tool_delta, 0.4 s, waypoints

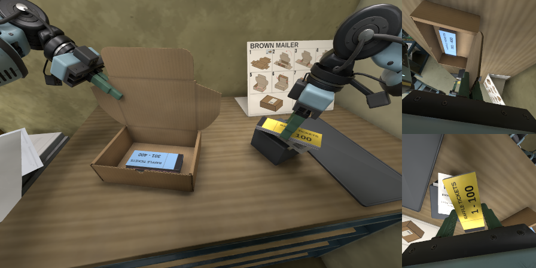R 230 229 300, -13 99 10, -59 0 -81, 55. L -225 167 372, 70 71 -8, 12 -1 99, 3. Base. Head -1 40. Camera 353, 0 64 77, 100 0 0

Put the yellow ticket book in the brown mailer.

R447598510494500469490 L500500500500500500497 B500500500 E500499
